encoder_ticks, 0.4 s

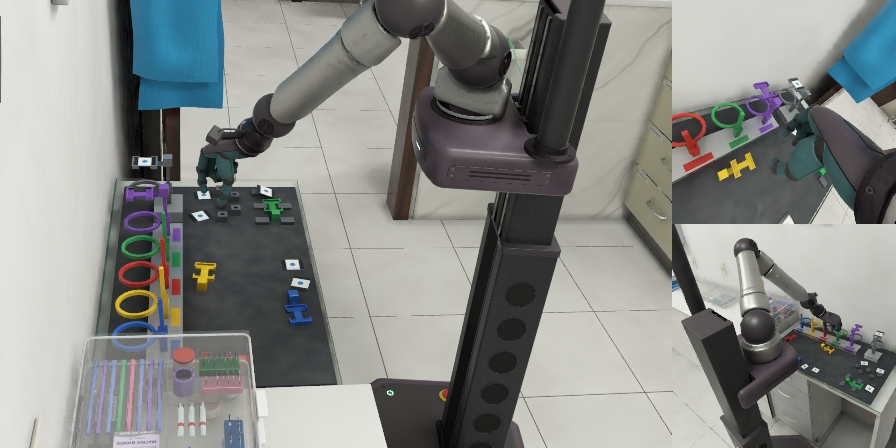R joints -56 61 -46 113 54 3 32, 527 55 974, 12 8 -99, 65 -76 2, 25, tips 15 19 124, 15 75 126, 6 43 74, -10 40 66, -21 39 59. Torso joints 854. Base. Camera 403 1453 1812, -7 -84 -54, -100 2 9
1410,2747,1521,3335,2666,2085,2416,25,15,19,124,15,75,126,6,43,74,-10,40,66,-21,39,59,854,0,0,2048

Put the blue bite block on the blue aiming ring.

1605,2615,1817,3460,2435,1791,2358,25,15,18,124,15,75,126,6,44,74,-10,40,66,-21,39,59,854,0,0,2048
